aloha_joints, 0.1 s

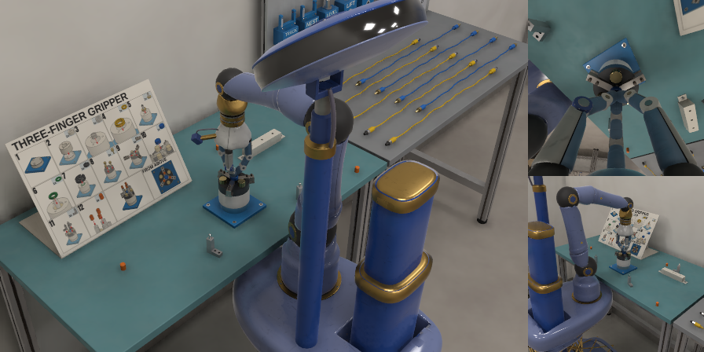R joints 25 -17 19 123 6 73 52, 326 -5 121, 0 0 -100, 50 -86 0, 0, tips 0 -5 146, 5 4 146, -6 4 146. Torso joints 389. Base. Camera -679 967 1170, 54 -58 -61, -73 -68 1
[0.439, -0.290, 0.336, 2.141, 0.099, 1.273, 0.901, 0.00, 0.000, -0.005, 0.146, 0.005, 0.004, 0.146, -0.006, 0.004, 0.146, 0.389, 0.000, 0.000, 0.000]

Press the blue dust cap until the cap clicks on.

[0.438, -0.292, 0.337, 2.132, 0.096, 1.284, 0.904, 0.07, 0.000, 0.007, 0.139, -0.011, -0.007, 0.134, 0.009, -0.005, 0.135, 0.389, 0.000, 0.000, 0.000]
